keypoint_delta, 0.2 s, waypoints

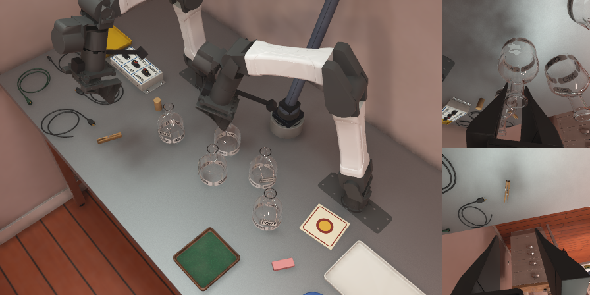R -306 827 826, -25 94 -23, 67 -1 -74, 60. L 7 915 795, -31 95 6, -23 -1 -97, 27. Camera 1819, 0 79 62, 100 0 0

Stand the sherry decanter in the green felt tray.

R500500500 L500492499501500503499500495
